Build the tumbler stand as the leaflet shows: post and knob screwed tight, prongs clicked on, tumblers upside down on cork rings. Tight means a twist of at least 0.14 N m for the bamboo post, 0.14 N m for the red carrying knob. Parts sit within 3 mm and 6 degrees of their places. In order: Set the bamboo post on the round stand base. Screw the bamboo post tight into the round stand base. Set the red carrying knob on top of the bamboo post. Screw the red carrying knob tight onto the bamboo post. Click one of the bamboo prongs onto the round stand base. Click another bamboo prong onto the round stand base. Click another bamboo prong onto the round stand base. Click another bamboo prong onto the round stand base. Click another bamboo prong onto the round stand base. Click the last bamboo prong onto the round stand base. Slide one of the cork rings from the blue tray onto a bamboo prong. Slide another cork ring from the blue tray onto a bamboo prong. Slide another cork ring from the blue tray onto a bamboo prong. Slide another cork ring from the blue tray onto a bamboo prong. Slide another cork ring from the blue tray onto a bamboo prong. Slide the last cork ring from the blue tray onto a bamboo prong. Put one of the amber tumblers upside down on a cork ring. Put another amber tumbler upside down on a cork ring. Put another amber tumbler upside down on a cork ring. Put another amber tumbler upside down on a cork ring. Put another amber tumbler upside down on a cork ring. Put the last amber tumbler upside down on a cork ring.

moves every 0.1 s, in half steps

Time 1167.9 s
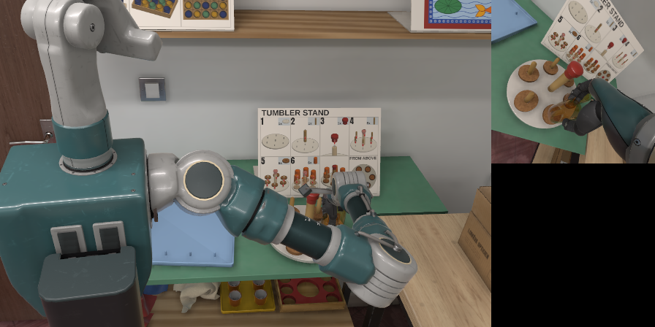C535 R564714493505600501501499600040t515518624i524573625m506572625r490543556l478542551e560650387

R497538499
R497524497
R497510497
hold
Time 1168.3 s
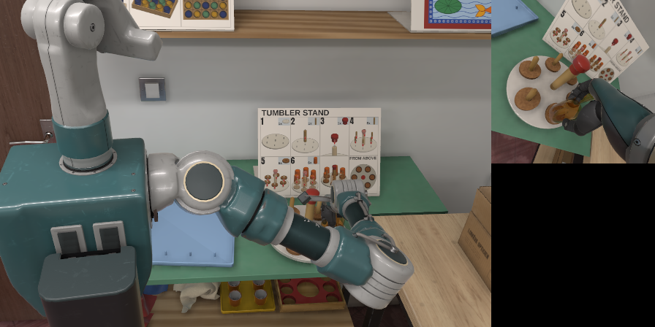C535 R564718493505600501501499600040t515518624i524573625m506572625r490543556l478542551e559652388

hold
R497500499
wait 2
Rt501512498i499494499m500494498
R497498499t500504500i500498500m500498500
Rt500499500i500501500m500501500
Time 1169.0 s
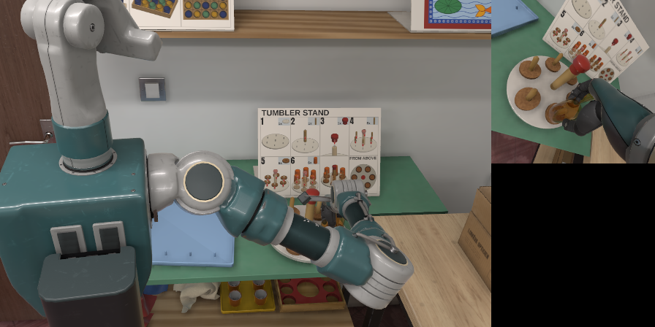C535 R564718493505600501501499600040t515517624i524573625m506572625r490543556l478542551e559652388

R497494499t500499500i500501500e505490502
R496476499t500499500i500502500m500502500
R492452496t500498500i500502500m500502500
R474436486500496500500t500495500i500506500m500507500r500499501l500499501
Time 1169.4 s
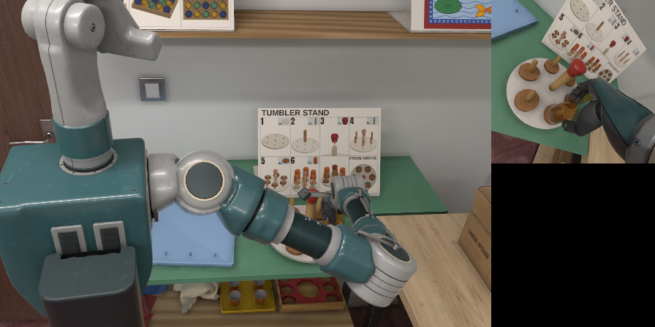C535 R564714493505600501501499600045t515515624i524575625m506575626r490543556l478542551e560650387

R450436471500492500500t500493500i500509500m500510500r500499502
R418456455500492500500t500495500r500498506l500499504
R394480446498492501500r500499504l501499504e470538451
R379498451499492503500r500497504l501499506e466548463
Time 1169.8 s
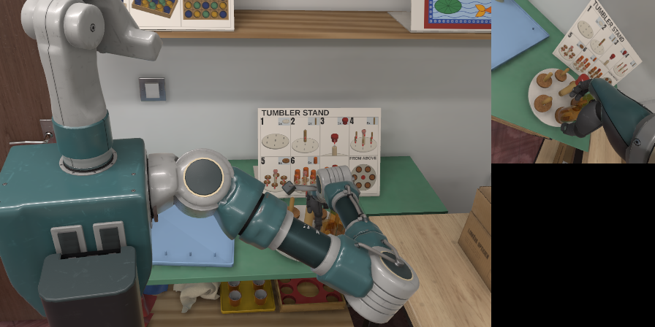C535 R549705485506600501496499600060t515509624i524584625m507584626r490541560l478540554e557652378

R372504469499492503500r500499505
R370506486499492503500l500499504
R368508500499492503500l500500502
R368508511499494503500r500500502
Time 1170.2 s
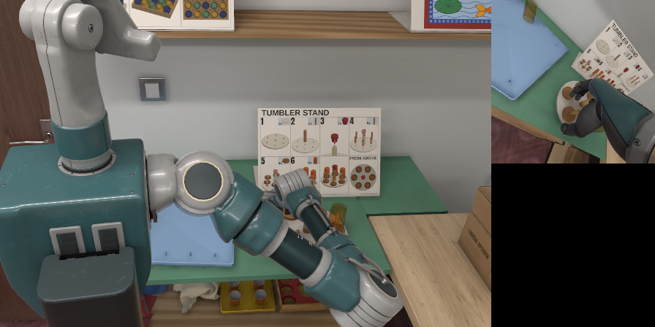C535 R522706481504600501490499600060t515509624i524584625m507585625r490540565l478539559e553660379

R368506517499494503500r500500501
R370506522501494502500
R371506524501494502500
R369506525499492503500
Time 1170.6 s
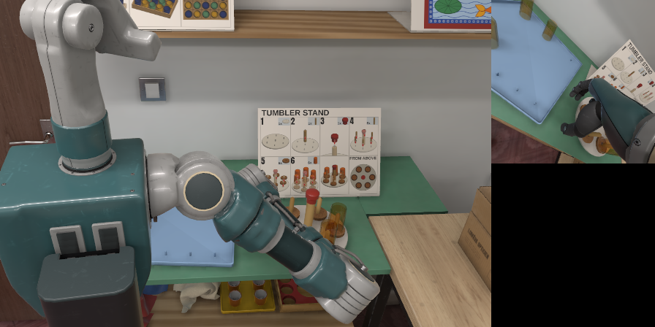C535 R496707485503600501487499599060t515509624i524584625m507585625r490540566l478539559e548671395

R369506525499492503500e426572579
R371508524499492503500
R371506524499492503500
R371506524501492502500
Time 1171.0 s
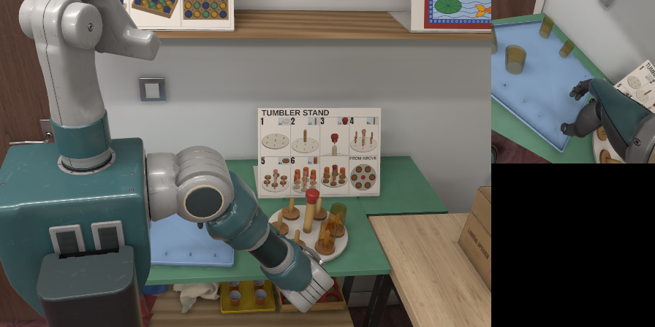C535 R469709491501600500481500598060t515509624i524584625m507585625r490540566l478539559e530685412

R371506524501492502500
R370506522501494502500
R370506522501494502500
R375508523501494502500
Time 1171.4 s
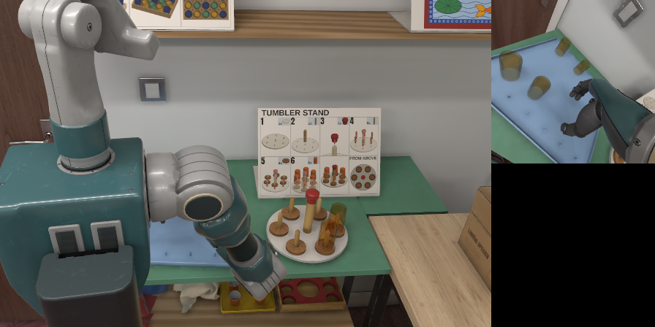C535 R443710496501600500477500597060t515509624i524584625m507585625r490540566l478539559e509693424

R383510522500494500500
R412516514502494499500
R443522507
R475518502501498502500
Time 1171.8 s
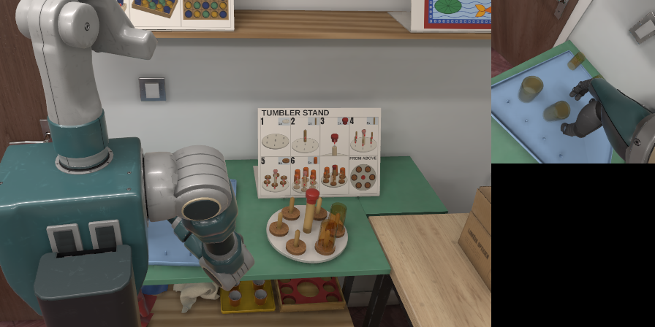C535 R424714500501600500473500596060t515509624i524584625m507585625r490540566l478539559e494694430

R493506498501498502500
R499500498
hold
hold
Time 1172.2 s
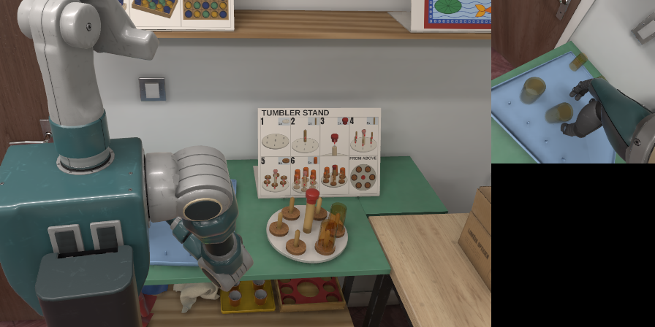C535 R423715500500600500472500596060t515509624i524584625m507585625r490540566l478539559e493694430

hold
R501522497
R503544497
R502546495
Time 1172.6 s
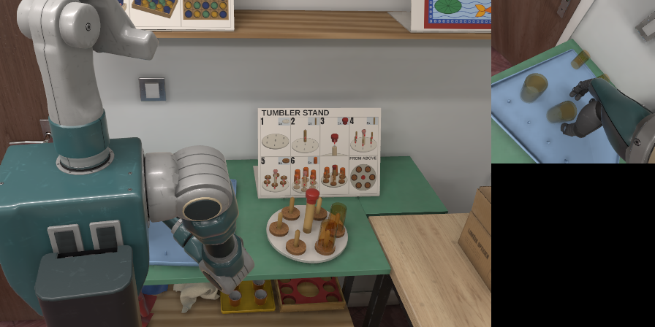C535 R423720500500600500472500596060t515509624i524584625m507585625r490540566l478539559e494695429

R499532496
R497516497
hold
hold
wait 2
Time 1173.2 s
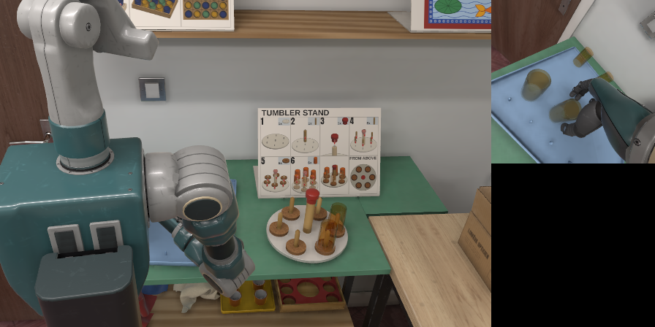C535 R423723500500600500472500596060t515509624i524584625m507585625r490540566l478539559e494695427

R499500498t500505500i499495500m500495500
R499502498
Rt500505500i500495500m500495500
Rt500504500i500495500m500495500
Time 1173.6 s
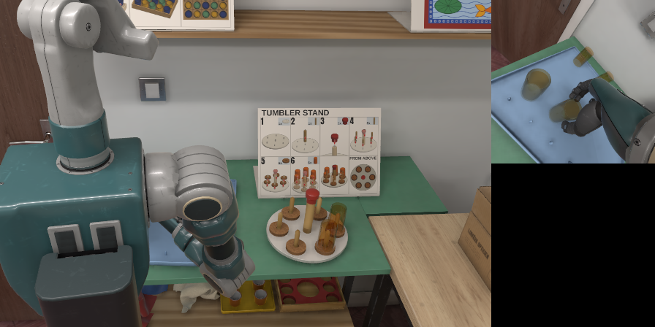C535 R423724500500600500472500596050t515514625i524579625m506579626r490540566l478539559e494695427

Rt500504500i500495500m500495500
Rt500504500i500495500m500494500
Rt500504500i500495500m500494500
Rt500499500i500498500m500494500
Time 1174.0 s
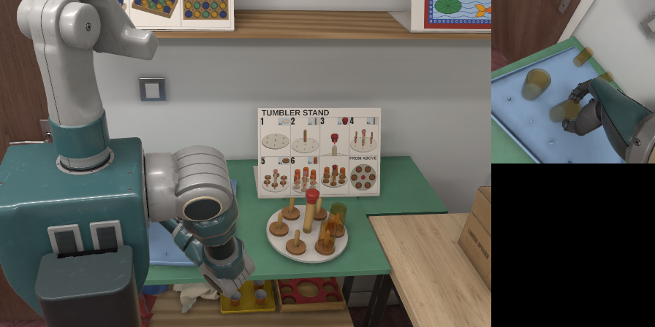C535 R423724500500600500472500596043t515516625i524574626m506574626r490540566l478539559e494695427

Rt500505499i500498499m500498499
R499498498t501513498i499496499m500496498r500500497l501500498
R499492496t501519497i499493499m500495498
R499482498t501517497i499493499m500493498r500500497l501500497
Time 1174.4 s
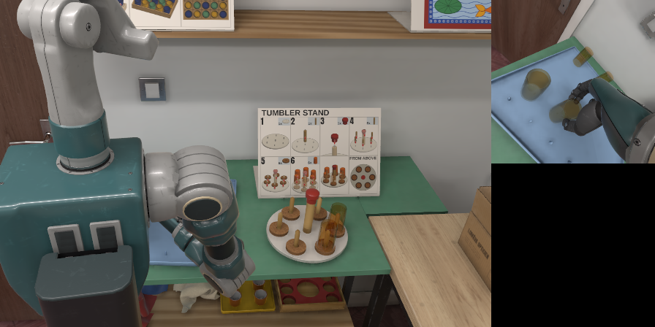C535 R423723500500600500472500596041t515518624i524574625m507574625r490540564l479539557e494695427

R497468499t501516497i499491498m499491497r500500497
R497460499i499490498r500500497l500500498
R497462497r500500497l500500498
R499470496e501494515
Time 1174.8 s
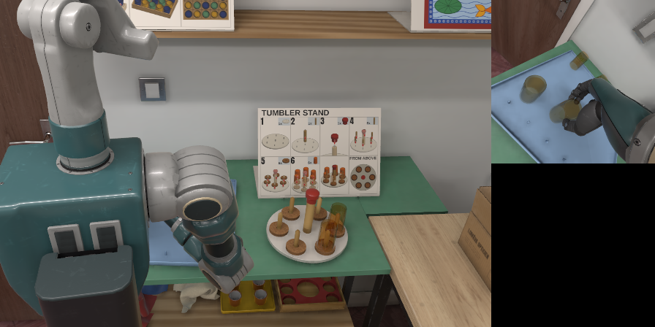C535 R423716500500600500472500596040t515518624i523573625m506573625r490540560l479540555e494695429

R499484496i499491499m500492498r500501497l500501498
R499494498
Rr500501498l500501498
hold
R502496499r499501498l500501498
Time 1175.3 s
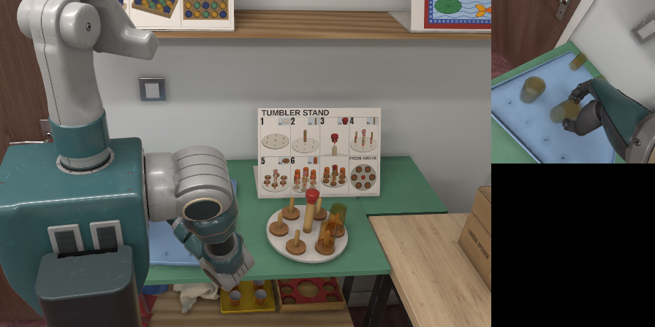C535 R423715500500600500472500596040t515518624i523573626m506573625r490541558l478541552e494694430

R523482505500502500500
R552468509
R586466516500502500500r500502499
R612474522500504500500
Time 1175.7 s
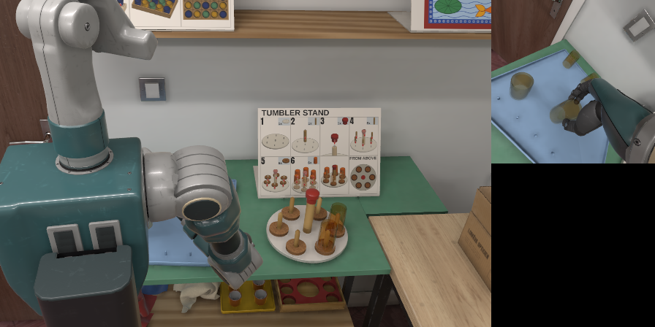C535 R433710502500600500473500596040t515518624i523573626m506573625r490542556l478542551e501693430

R623478524
R625480524500502500500
R625478524499504498500
R625480524
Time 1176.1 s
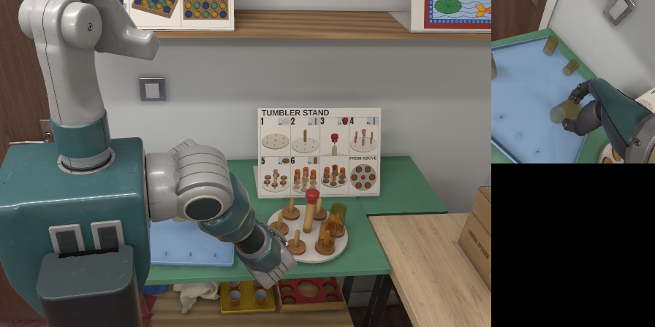C535 R460706508500600500476500597040t515518624i523573626m506573625r490543556l478542551e519688427

R624480526500504500500
R624480526
R626480526500504500500
R625478524
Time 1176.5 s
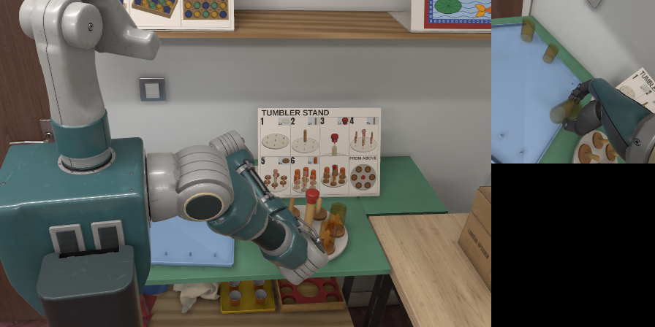C535 R486702514500600500478500597040t515518624i523573626m506573625r490543556l478542551e534679423

R625478524499504498500
R625478524
R624480526500504500500
R624480526t500516497
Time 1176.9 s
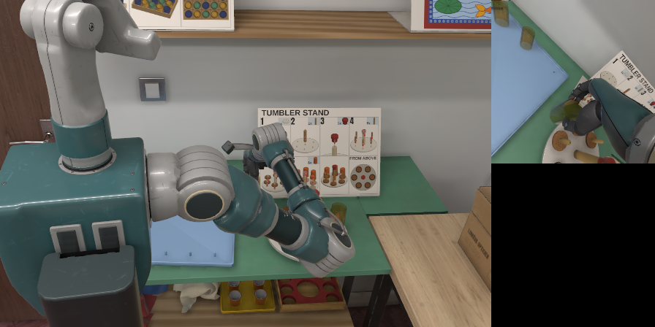C535 R512698519500600499480501598040t515518624i523573626m506573625r490543556l478542551e545670421

R625478524502504499500
R625478524
R625480524500504500500
R623480524500504500500
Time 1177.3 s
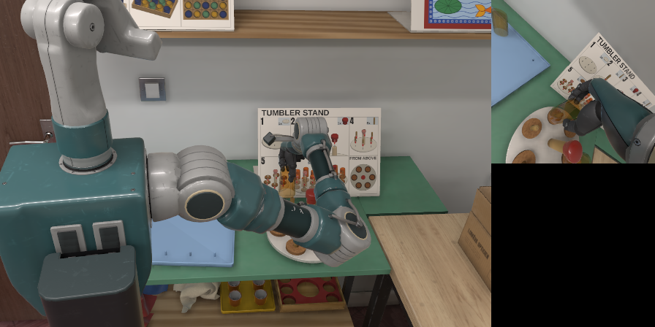C535 R539694525500600500482500598040t514518624i523573626m506573625r490543556l478542551e551662421

R621492523
R612506522502504499500
R577528513
R538540506
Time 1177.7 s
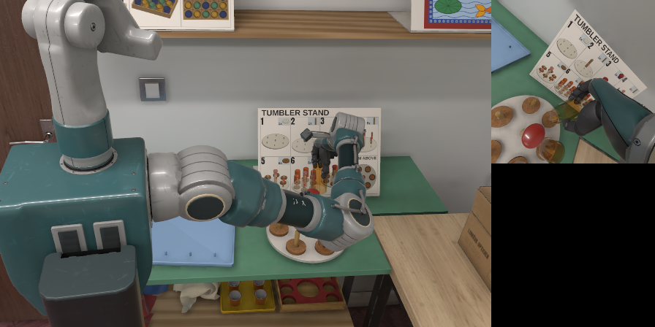C535 R561696530500600500485500599040t514518624i523573626m506573625r490543556l478542551e552658426

R510532499
hold
R496498495
hold
